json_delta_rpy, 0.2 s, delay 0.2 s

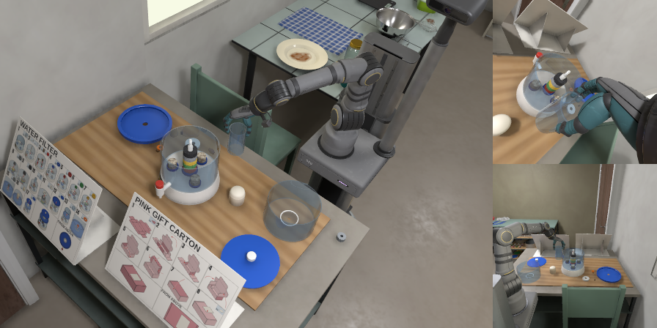R 444 -224 288, 0 1 -100, 40 -92 -1, 54, tips 13 5 105, 20 71 106, 6 71 105. Base. Camera 1317 350 1317, -57 -34 -75, -61 78 11

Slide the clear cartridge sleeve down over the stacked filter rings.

{"arm": {"position": {"x": 28.8, "y": -34.7, "z": 12.5}, "rotation": {"roll": 0.0, "pitch": 0.2, "yaw": 4.5}, "grip": 0.48}}
